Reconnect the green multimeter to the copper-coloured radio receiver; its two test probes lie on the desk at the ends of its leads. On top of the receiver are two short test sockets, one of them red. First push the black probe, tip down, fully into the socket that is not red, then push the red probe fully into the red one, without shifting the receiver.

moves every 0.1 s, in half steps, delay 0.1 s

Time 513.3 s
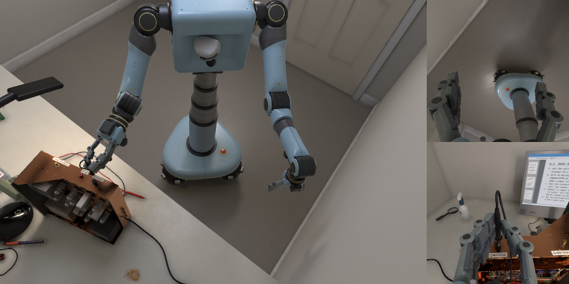C556 R428705361463522410408501538009e431751463 L594778387498599513401500485104e583732457

R501500502
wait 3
R501500502
hold
hold
R500498500
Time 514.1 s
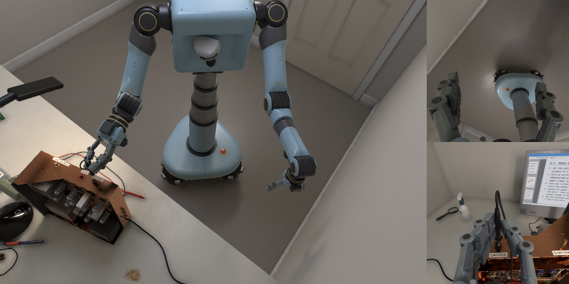C556 R429705361463522410408501538009e431751463 L594778387498599513401500485104e583731457

hold
R500500496499500503500
R501502491498500505500
R500502489
R499502492
R499502496
hold
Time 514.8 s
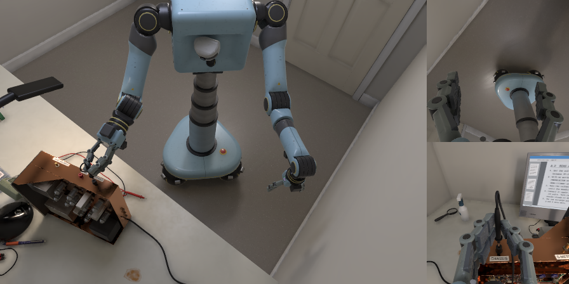C556 R429706359462521410408499538009e432752463 L594778387498599513401500485104e583731457

R500504500
R500506500
R500510500
R501510502
hold
